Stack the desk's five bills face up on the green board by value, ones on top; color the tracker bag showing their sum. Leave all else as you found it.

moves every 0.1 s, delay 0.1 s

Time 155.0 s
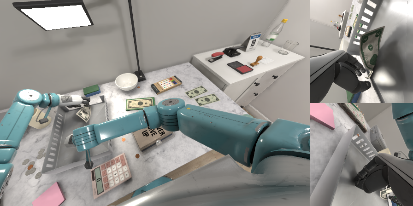C551 R421627291493596527400492501000t513539623i521548625m504550625e518577301 L396624346484589543408503461026t515473625i521433625m504432625e399579251 E480552

L499501501
Rt501502499i501501500 L499503500
L500504500
L500505500
L499505501
R500500500500500500500 L499500500
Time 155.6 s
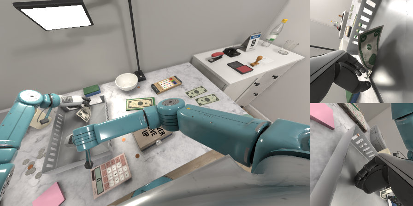C551 R421627292493596527400492501000t513540623i522548625m504550625e518577301 L396625346485589543408503461025t515473625i521433625m504432625e399579251 E480552

L499500500
hold
R500501500
Rt501502500 Li501500500
hold
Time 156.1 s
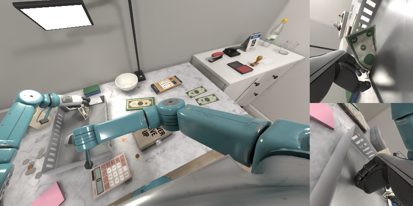C551 R421626291492596527400492501000t513540623i522549625m504550625e518577301 L396625346484589543408503461026t515473625i521433625m504432625e399579251 E480552

Ri499499500
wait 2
Rt502503499
Li500499501
Lt500496500i500503501m500503501
R500502501 Lt500494500i500505500m500504501
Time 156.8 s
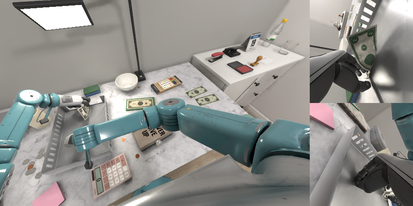C551 R421626291493596527400492501000t514540623i521549625m504550625e518577301 L396625346484589543408503461026t515473625i521433625m504432625e399579251 E480552

R500503501 L500501499i500507499m500504500
R500504501 Lt500495500i500508500m500506500
Lt500495500i500506500m500506500
R500505501 Lt500495500i500506500m500505500
Lt500495500i500507500m500506500
